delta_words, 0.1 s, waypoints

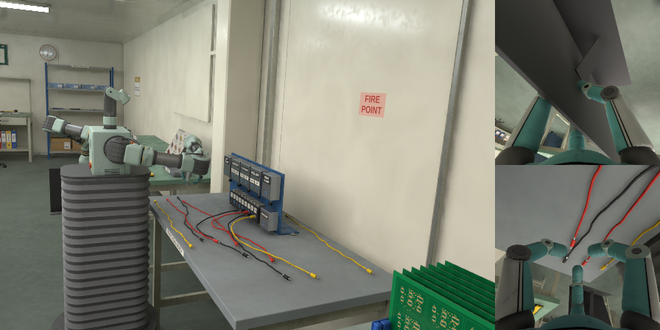R -290 528 2211, -6 99 12, -91 -1 -41, 34, tips 0 -25 133, 22 13 133, -22 13 133. L -1014 599 2602, -12 97 23, 42 25 -87, 0, tips 0 7 146, 5 -6 146, -4 -6 145. Base. Camera 650, 1 18 98, 100 -6 0

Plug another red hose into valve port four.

R left 23 up 2 away 27 tipnear 1 ccw 11 tipright 1 open 1t500500500i500500500m500500500 L up 4 near 1 tipaway 0 open 57t500463468i460527451m538526454 B500500500
